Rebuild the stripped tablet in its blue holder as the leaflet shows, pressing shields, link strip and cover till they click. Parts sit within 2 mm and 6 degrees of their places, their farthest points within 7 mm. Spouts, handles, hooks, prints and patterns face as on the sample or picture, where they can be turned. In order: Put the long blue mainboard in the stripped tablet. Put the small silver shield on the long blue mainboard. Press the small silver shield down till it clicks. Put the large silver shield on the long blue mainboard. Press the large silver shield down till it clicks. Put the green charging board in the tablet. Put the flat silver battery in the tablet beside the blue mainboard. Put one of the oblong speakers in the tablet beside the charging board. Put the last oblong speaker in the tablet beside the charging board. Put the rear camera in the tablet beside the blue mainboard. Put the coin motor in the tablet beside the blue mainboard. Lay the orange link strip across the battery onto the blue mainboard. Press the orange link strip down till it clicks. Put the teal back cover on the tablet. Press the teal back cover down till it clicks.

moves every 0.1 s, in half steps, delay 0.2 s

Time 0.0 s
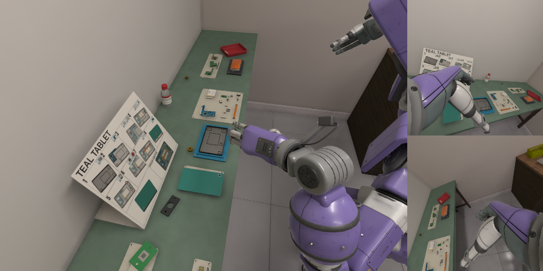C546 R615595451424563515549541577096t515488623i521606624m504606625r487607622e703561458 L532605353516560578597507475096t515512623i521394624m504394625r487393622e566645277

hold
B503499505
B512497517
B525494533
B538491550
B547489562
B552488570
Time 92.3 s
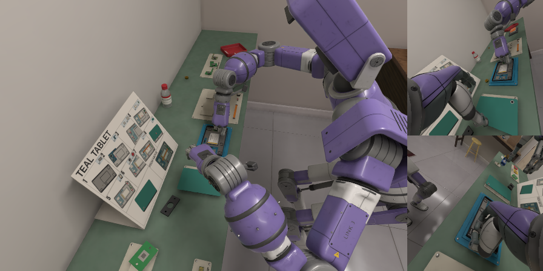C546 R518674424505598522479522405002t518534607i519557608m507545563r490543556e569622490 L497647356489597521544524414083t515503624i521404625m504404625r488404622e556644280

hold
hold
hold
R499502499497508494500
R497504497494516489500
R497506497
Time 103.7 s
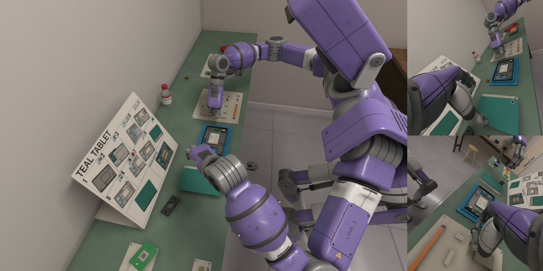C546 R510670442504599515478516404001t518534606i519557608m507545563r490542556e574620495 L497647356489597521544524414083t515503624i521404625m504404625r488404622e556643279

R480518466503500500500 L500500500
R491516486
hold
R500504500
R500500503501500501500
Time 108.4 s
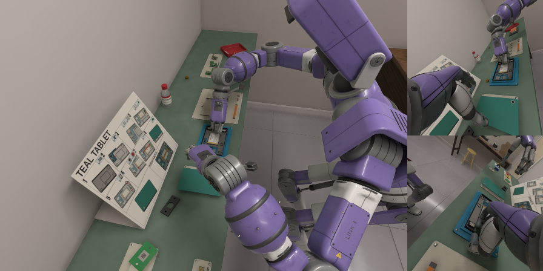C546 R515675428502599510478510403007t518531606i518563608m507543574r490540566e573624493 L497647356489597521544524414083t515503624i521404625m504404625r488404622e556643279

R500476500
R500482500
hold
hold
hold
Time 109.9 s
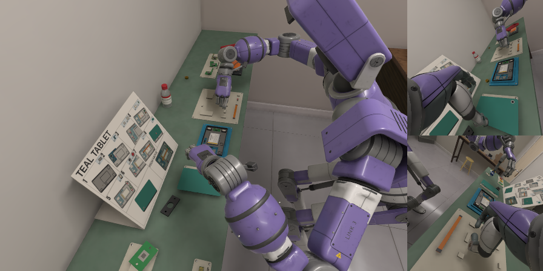C546 R522668465500600499479499402006t518531606i518562608m507543574r490540566e595618504 L497647356489597521544524414083t515503624i521404625m504404625r488404622e556643279

R512510562496500501500
R508510541
R503508517500500500500
hold
hold
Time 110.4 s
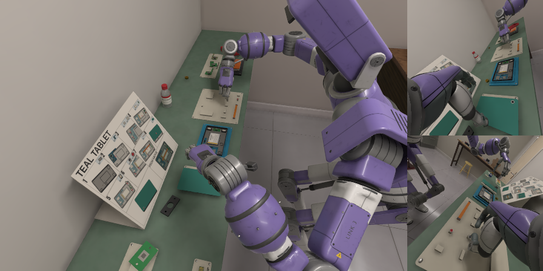C546 R525670479499600495479495402006t518531606i518562608m507543574r490540566e599618505 L497647356489597521544524414083t515503624i521404625m504404625r488404622e556643279

hold
R500500500
R500502500
R500508500
R500516500
R500522500
R500524500
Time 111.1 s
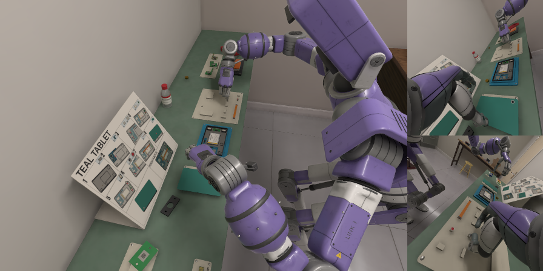C546 R525671479499600495479495402006t518531606i518562608m507543574r490540566e599618505 L497647356489597521544524414083t515503624i521404625m504404625r488404622e556643279

R500520500
R500514500
R500508500
hold
hold
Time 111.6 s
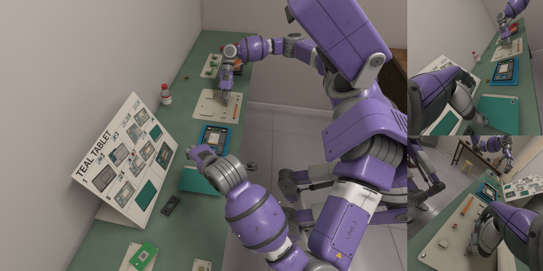C546 R525676479499600495479495402006t518531606i518562608m507543574r490540566e599620505 L497647356489597521544524414083t515503624i521404625m504404625r488404622e556643279

hold
Rt500505500i501494499
hold
Ri501495500
Ri500495500
Ri500495500
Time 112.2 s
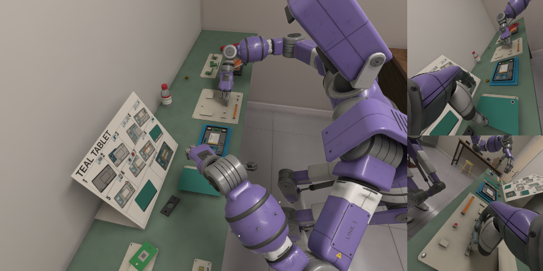C546 R525676479499600495479495402000t518535606i519557608m507543574r490540566e599620505 L497647356489597521544524414083t515503624i521404625m504404625r488404622e556643279

Rt500498499i500499499
Rt500502498i500498498m500500498r500500498
Rt500503497m500500497r500500497
R500496500t501505498i501496498m500500497
R500488500m500500497r500500497
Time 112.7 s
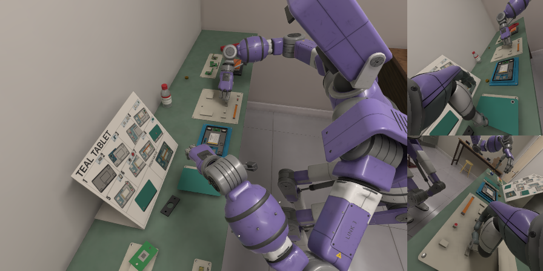C546 R525676479499600495479495402000t518535606i519555607m507543573r490540564e599620505 L497647356489597521544524414083t515503624i521404625m504404625r488404622e556643279

R497478492m500500497r500500497
R495476476497500500500t500505498m500500497
R491476449496500501500m500500497r500500497
R484478415494500500500
R481484387493500502500m500500497r500501497e476504493
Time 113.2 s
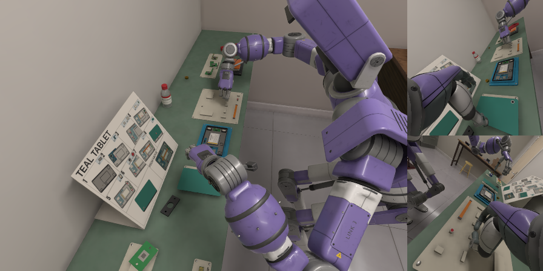C546 R525672476499600494479494402000t518535606i519555608m507543568r490541560e599619505 L497647356489597521544524414083t515503624i521404625m504404625r488404622e556643279

R479488369492500503500e466508489
R479494366490500502500e457514484
R476496360490500502500m500501498r499501499e449522478
R476500360490502502500e440524473
R478502362492502503500e437524467
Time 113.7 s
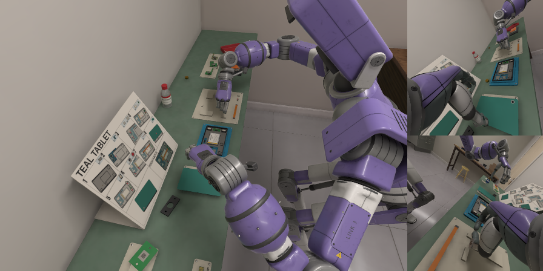C546 R519669442498599487479487403000t518535606i519555608m507544564r490542557e589622501 L497647356489597521544524414083t515503624i521404625m504404625r488404622e556643279

R478504362492500503500e431526459
R477506363490500504500e430526452
R478512373492500503500e436526449
R483514389492502503500e444524449
R486518417493502502500e460520458
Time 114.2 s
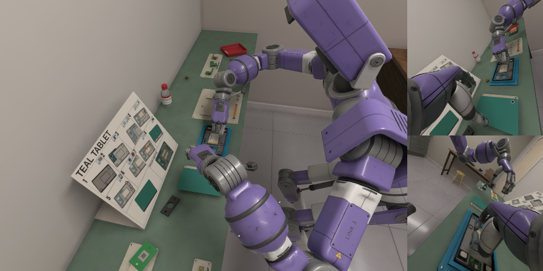C546 R514670410496598481479480404000t518535606i519555608m507545563r489542556e575627493 L497647356489597521544524414083t515503624i521404625m504404625r488404622e556643279

R491520446
R494516472
R498510490499500501500
R500506500
hold
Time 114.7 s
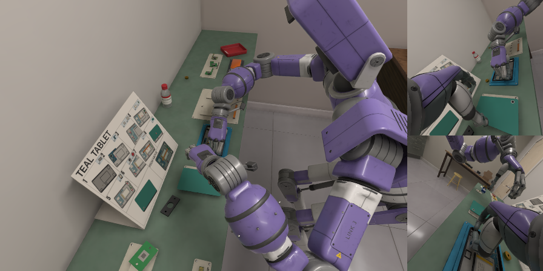C546 R511674394495597477478477405000t518535606i519555608m507545563r489542556e565632483 L497647356489597521544524414083t515503624i521404625m504404625r488404622e556643279

hold
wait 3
R501502499507504496500
R501502499514510491500
R500502497
R501502499
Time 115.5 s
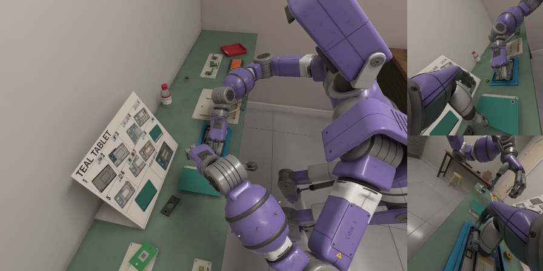C546 R511675394496598480476480405000t518535606i519555608m507545563r489542556e564631483 L497647356489597521544524414083t515503624i521404625m504404625r488404622e556643279

R501502499501500499500
hold
hold
hold
R499502501493498496500
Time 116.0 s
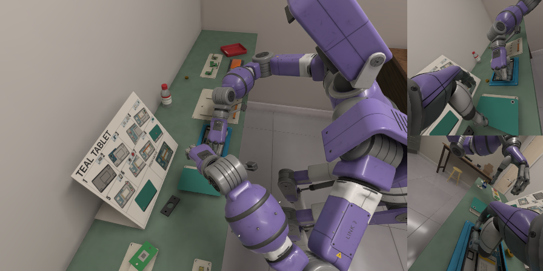C546 R512675394498599484473484405000t518535606i519555608m507545563r489542556e563630482 L497647356489597521544524414083t515503624i521404625m504404625r488404622e556643279

R499502501486494492500
R499502501486494492500
R500502500491496497500
hold
hold
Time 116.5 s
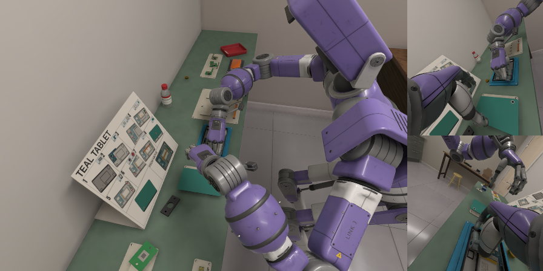C546 R512675394503597477475478406000t518535606i519555608m507545563r489542556e564633482 L497647356489597521544524414083t515503624i521404625m504404625r488404622e556643279

hold
hold
R501500501500500497500
hold
R500502500500500500500
hold
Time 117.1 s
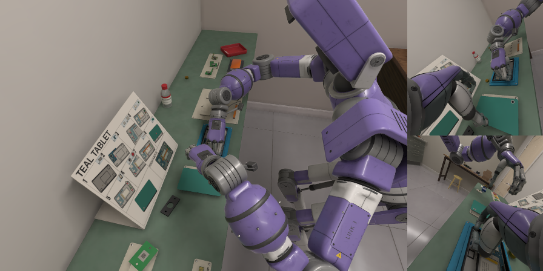C546 R512676394504597476476477406000t518535606i519555608m507545563r489542556e564633482 L497647356489597521544524414083t515503624i521404625m504404625r488404622e556643279

hold
R500500500t501503499r500501500
Rt500501500i500499500r500501500
Rt500499500i500501500r500499500
Rt500499500i500502500r500499500
Rt500498500i500503500
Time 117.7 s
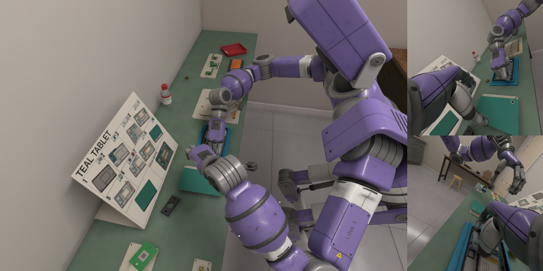C546 R512676394503597476476477406000t518535606i519555608m507545563r489543556e564633482 L497647356489597521544524414083t515503624i521404625m504404625r488404622e556643279

Rt500497500i500503500
Rt500496500i499504500
Rt500496500
R500500500t500496500i500501500
R501496501t500496501
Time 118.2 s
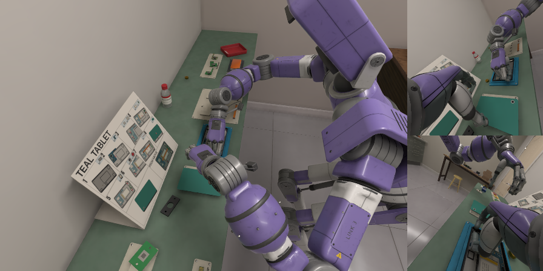C546 R512675393503597476476477406004t518533605i518559607m507545563r489542556e564633482 L497647356489597521544524414083t515503624i521404625m504404625r488404622e556643279

R501488504
R505482518t500497501
R510478535503500500500t500501501i499502501m500499503r500499503
R521478568504498501500t500503499m500500506r500499505
R530482599507498501500t500503500m500500506r501499505e558470558
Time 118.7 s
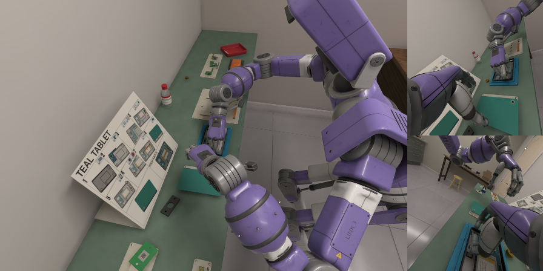C546 R513672397503597477476478406008t517529606i519560608m507544564r489542557e566632484 L497647356489597521544524414083t515503624i521404625m504404625r488404622e556643279

R537486622507498501500t500502500m500500506r501499506
R540490631510498501500m499499505r500499505
R543494636510498501500m499500504
R542496638510498501500e587468545
R542498635508496500500e581466537
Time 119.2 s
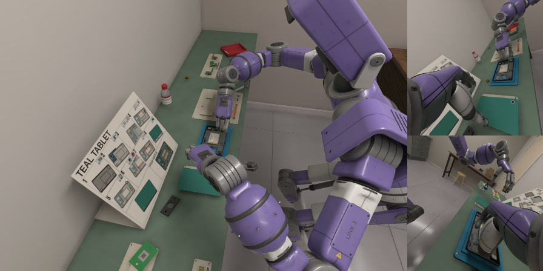C546 R521669424501598483478484404005t518532606i518561608m506543572r490540565e580626497 L497647356489597521544524414083t515503624i521404625m504404625r488404622e556643279

R542500638510496501500e580466530
R542504641510496501500e575470523
R540504634510498501500
R537506620508498500500
R531508603507498501500
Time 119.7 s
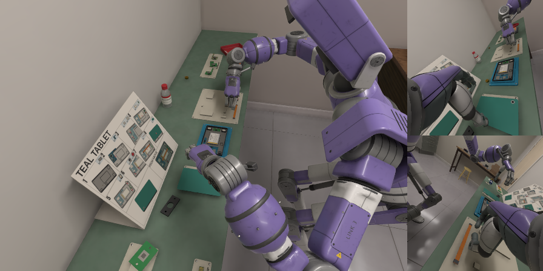C546 R531669459500600490480490402005t518532606i518562608m506544573r490540565e602618506 L497647356489597521544524414083t515503624i521404625m504404625r488404622e556643279

R521510573506498500500
R513508544
R506506520
hold
R500502500
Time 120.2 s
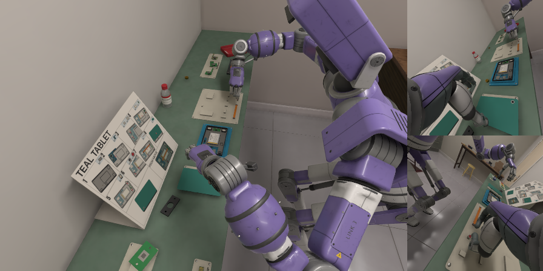C546 R538671479499600495481495402005t518532606i518562608m506544573r490540565e611615507 L497647356489597521544524414083t515503624i521404625m504404625r488404622e556643279

hold
Rt500499500i500501499
R500508500
R500516500
R500522500
R500522500
R500520500
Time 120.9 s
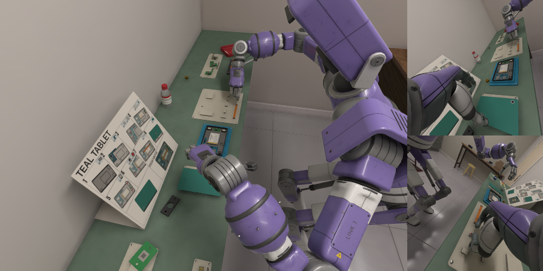C546 R538672480500600495481495402006t518532606i518563607m506544574r490540565e611615507 L497647356489597521544524414083t515503624i521404625m504404625r488404622e556643279

R500514500
R500508500
hold
hold
hold
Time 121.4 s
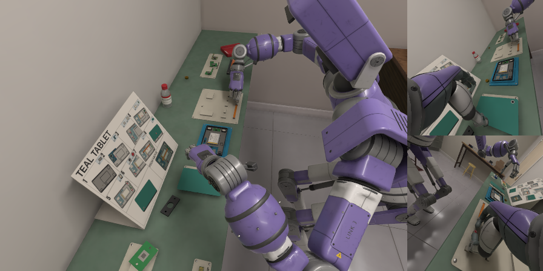C546 R538677479500600495481495402006t517532606i518563607m506544574r490540565e610616507 L497647356489597521544524414083t515503624i521404625m504404625r488404622e556643279

Rt500505500i500495500
hold
Ri500495500
Ri501495500
Ri501495500
Rt500501500i501495500
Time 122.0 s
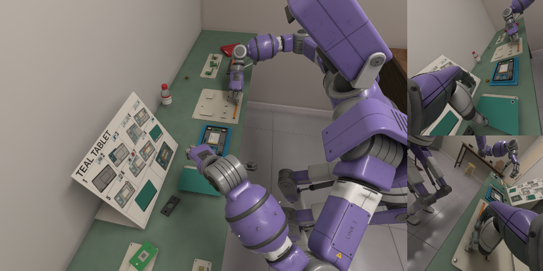C546 R538677479500600495481495402000t518536606i518558608m506544574r490540565e610616507 L497647356489597521544524414083t515503624i521404625m504404625r488404622e556643279

Rt500499499i500499499
Rt500502498i500498498m500500498r500501498
R500496500t501503497i500497497m500500497r500500497
R500488500t501505498i501496498
R496478493t501504499m500500497r500500497
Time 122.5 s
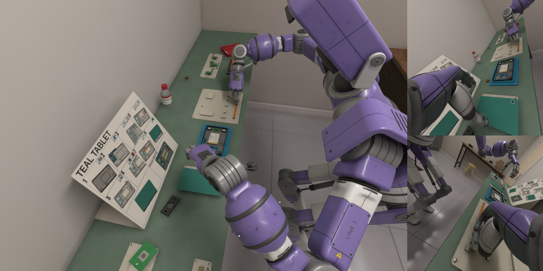C546 R538677480500600495481495402000t517536606i519555608m506544573r490540564e610616507 L497647356489597521544524414083t515503624i521404625m504404625r488404622e556643279

R494476480t500502499i500498499m500500497r500500497
R485478455t500502499i500498499m500500497r500501498
R475480425r500501499e475500498
R466484400500502500500
R463488386
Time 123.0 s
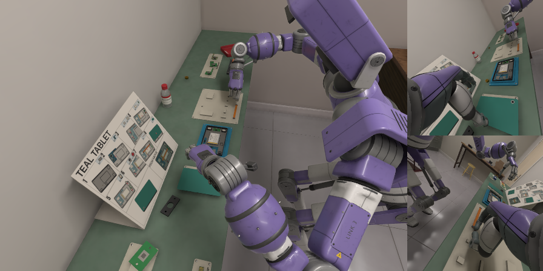C546 R536672474500600495481495402000t518536606i519555608m506544568r490541560e609616507 L497647356489597521544524414083t515503624i521404625m504404625r488404622e556643279

R461494382
R461496379
R461500376499502501500e420520473
R461502379
R460504380
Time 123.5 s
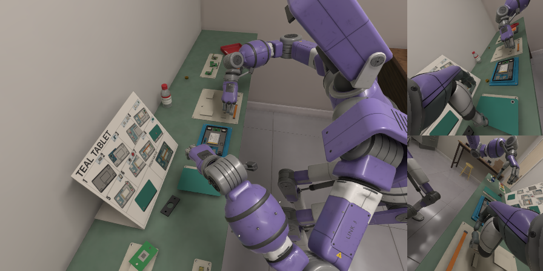C546 R526669444500600495480495402000t518536606i519555608m506544567r490541560e595620504 L497647356489597521544524414083t515503624i521404625m504404625r488404622e556643279

R461508379500502500500t500503499i500497499
R463512386t500504498m500500499r500501499
R467516399i501496498m500500498r500501498e428516447
R476518427t501505498m500500497r500501498
R485516455500502503500r500501498
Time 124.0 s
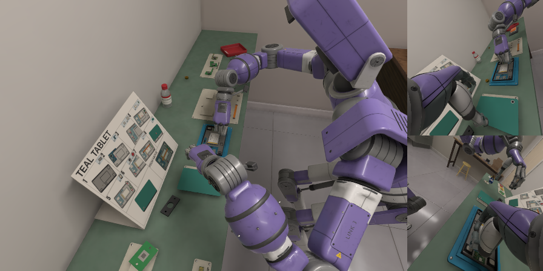C546 R516671414500600495479496402000t517536606i519555608m506544567r490542559e574626493 L497647356489597521544524414083t515503624i521404625m504404625r488404622e556643279

R493516476m500501498
R497512492t500503499i500497499m500501500
Rm500500502r500499501
Rm500499503r500499502
Rr500499502
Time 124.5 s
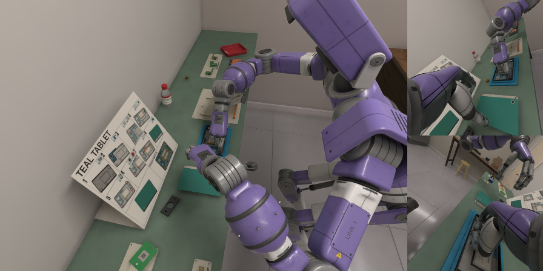C546 R513675405499600496478496403000t517536606i519555609m506545565r490543557e566629486 L497647356489597521544524414083t515503624i521404625m504404625r488404622e556643279

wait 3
R500502500496500501500
R501504501493500502500
R501506501m500500501r500500501
R500506500497500500500
hold
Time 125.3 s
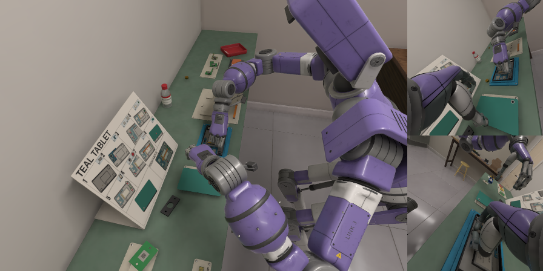C546 R514676405498600493478492403000t517536606i519555609m506544567r490542559e567630487 L497647356489597521544524414083t515503624i521404625m504404625r488404622e556643279

hold
hold
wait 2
Rt501503498i501496498
Rt501504498m500501499r500500499
Ri501495497m500501498r500500498
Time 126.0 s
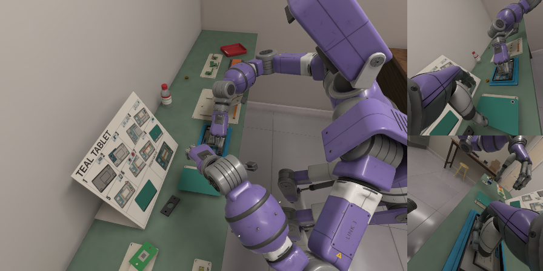C546 R514676405498600492478492403000t517536606i519555608m506544567r490542560e568630487 L497647356489597521544524414083t515503624i521404625m504404625r488404622e556643279

Ri500496497
Rm500500498r500501498
Ri501495497
Rm500500498r500501498
hold
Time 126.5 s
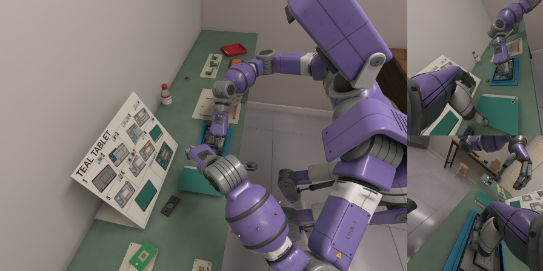C546 R514676405498600492478492403000t518536606i519555608m506544565r490542558e568630487 L497647356489597521544524414083t515503624i521404625m504404625r488404622e556643279

Ri501496498
Rt500501499i500499499m500500501r500500501
Rt500499500i500501500
Rt500498500i499502500
Rt500497500i499502500
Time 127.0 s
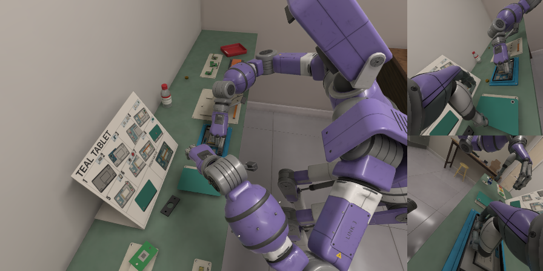C546 R514676405498600492478492403000t518536606i519555608m506544564r490543557e568630487 L497647356489597521544524414083t515503624i521404625m504404625r488404622e556643279

Rt500496501i499503500
Rt500496501i500503500
hold
Ri500502500m500500501r500499501
R500494500t500501500i500502500m500499504r500498504
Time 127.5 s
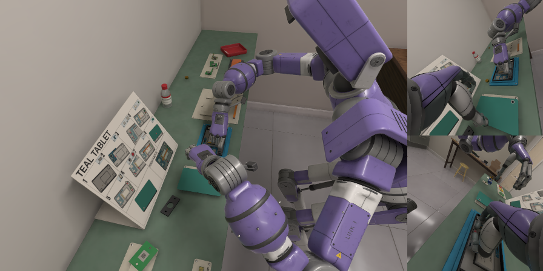C546 R514676405498600492478492403005t518531606i519559608m506544565r490543557e568630487 L497647356489597521544524414083t515503624i521404625m504404625r488404622e556643279

R501486501
R504480513500512500500t500502500m500499504r500499503
R509476528500526500500m500500504r500499503
R521478559500546500500m500500504r500499504
R531482586501562499500m500500504
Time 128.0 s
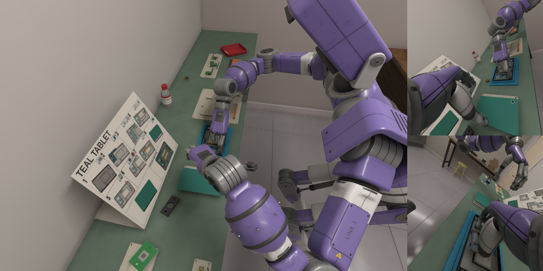C546 R514673407498600492473492404004t518533607i519561608m506543569r490541561e568629488 L497647356489597521544524414083t515503624i521404625m504404625r488404622e556643279

R540488608500576497500r500500502
R541490615500584497500e620464557
R543494620501588499500e621460548
R542498618501586499500r500500501
R543502620500586497500
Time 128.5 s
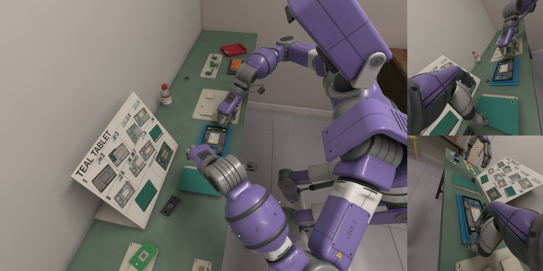C546 R523669431495600495423493437004t518533607i519561608m506543574r490540565e592622502 L497647356489597521544524414083t515503624i521404625m504404625r488404622e556643279

R540504617500584497500
R537506605503576497500
R528508589503564497500
R521510562501546499500
R512510539500530500500
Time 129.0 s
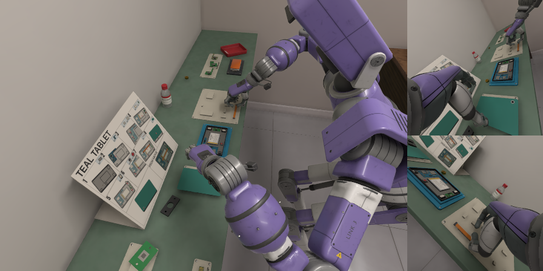C546 R533670462495600500400495508004t518533607i519561608m506543574r490540566e619612508 L497647356489597521544524414083t515503624i521404625m504404625r488404622e556643279

R506506517500514500500
hold
R500502500
hold
Rt500498500i499502500
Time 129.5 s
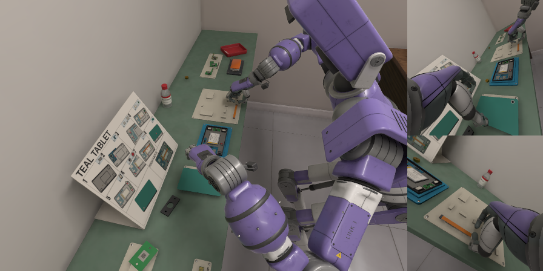C546 R535672468495600501402495521004t518533607i519561608m506543574r490540566e621611508 L497647356489597521544524414083t515503624i521404625m504404625r488404622e556643279

R500508500
R500516500
R500522500
R500522500
R500518500
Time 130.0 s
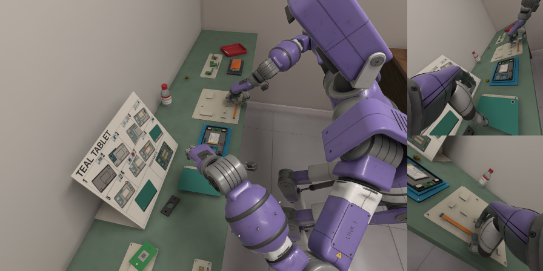C546 R535674468495600501402495521006t518532607i518563608m506543574r490540566e620612508 L497647356489597521544524414083t515503624i521404625m504404625r488404622e556643279

R500514500
R500508500
hold
hold
hold
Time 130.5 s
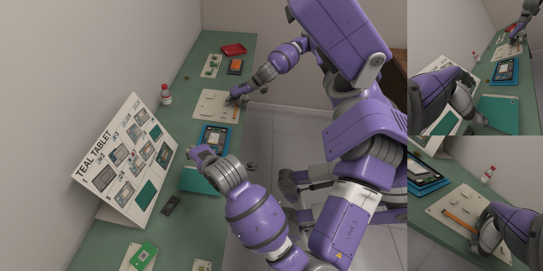C546 R535678468495600501402495521006t518532607i518563608m506543574r490540566e620613508 L497647356489597521544524414083t515503624i521404625m504404625r488404622e556643279

R500500500t500505500i501495500 Lt500494500i500507500m500506500r500506500
Lt500488500i500512500m500511500r500511500
Ri501495500 Lt500487500i500513500m500512500r500512500
Ri500495500 Lt500497500i500501500m500502500r500507500
Ri500495500 Lt500495500i499503500m500501500r500506500
Rt500499500i500500499 Lt500499500i500503500m500503500r500502500
Rt500499498i500498498r500500499 Lt500496500i500505500m500505500r500502500
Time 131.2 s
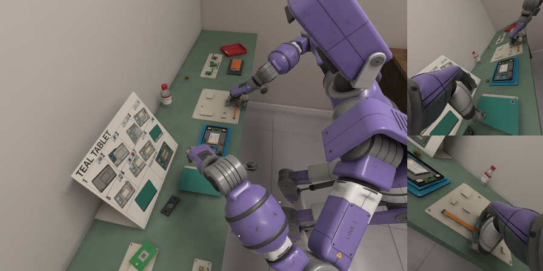C546 R535678468495600501402495521000t518536607i519557608m506543574r490540566e620613508 L497647356489597521544524414060t515491624i521416625m504415625r488416622e556643279

Rt501502498i501497498m500500497r500500497 Lt499500500i500501500m500501500r500501500
Lt500495500i500503500m500501500
Ri500496499m500500497r500500497 Lt500498500i500501500m500502500
Rt500503499i500496499m500500497r500500497 Lt500497500i500502500m500502500
Rm500500497 Lt499500500i500499500m500502500
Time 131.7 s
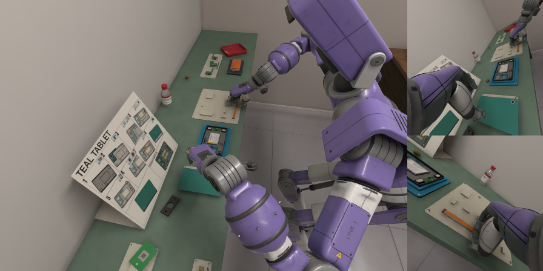C546 R535678468495600501402495521000t518536606i519555607m506543572r490540564e620613508 L497647356489597521544524414054t515488624i521419625m504418625r488419622e556643279

R500496500i501496498m500500497r500501497 Lt499500500i500499500
R500488500m500500497 Lt500501500i500499500
R500472500 L502502513499506501500
R500454500m500501498r500501498 L503506531494518503500
R497448494t500502500i500497499m500501500r500501499 L507514562489534509500
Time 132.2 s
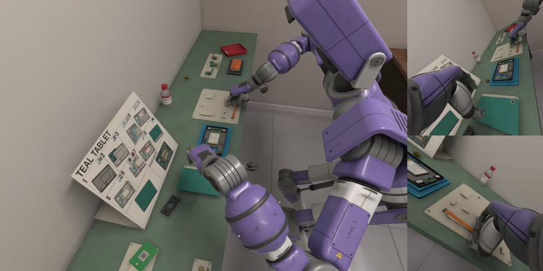C546 R535676468495600501402495521000t518536606i519554608m506543567r490541559e620612508 L497647356489597521544524414051t515486624i521420625m504420625r488419622e556643279

R494454489r500500501 L511522597482552513500
R480460469m500500502 L515526617478564517500
R462462438t500502499e415530496 L515524617478564517500
R446468412 L511520592483552514500
R436476394501500499500t500503499m500500501r500500501 L510514565487536510500
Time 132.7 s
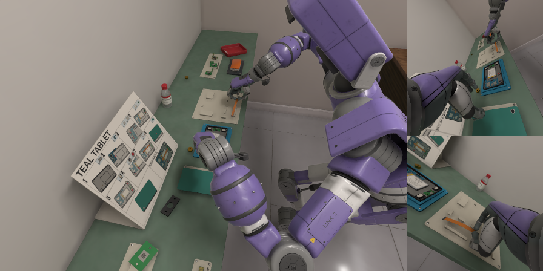C546 R533664463495600501402495521000t518536607i519554608m506544567r490542559e613614508 L499652377486598513505513401052t515487624i521420625m504420625r488419622e539645298

R433488388 L505508535494520506500i500501500
R433494385 L503502514499508501500
R437502392e370532427
R445506405e396520430
R458508426
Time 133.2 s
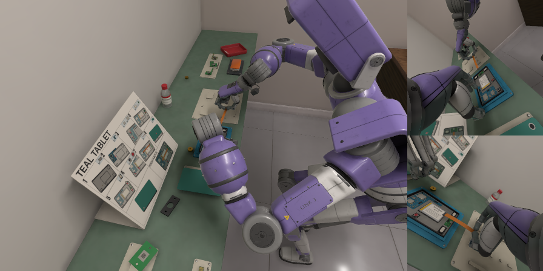C546 R518660439496600501402496522000t518536607i519554608m506544568r490541560e582624498 L500654389483598509481505402051t515487624i521420625m504420625r488419622e533645307

R474510452
R484508473
R493506490
R499502499
hold
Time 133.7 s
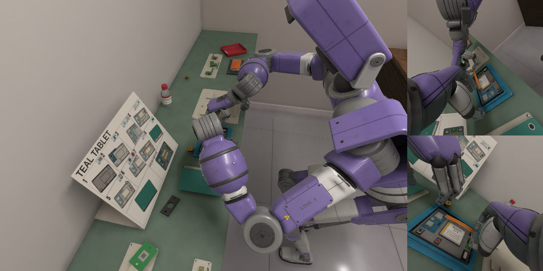C546 R509662422496600501402495522000t518536607i519554608m506544568r490542560e565628485 L500654388483598509481505402051t515487624i521421625m504420625r488419622e533645307

hold
hold
R499518501498488493500
R496536501497478486500 L500502503
R497536503497480486500 L503506514
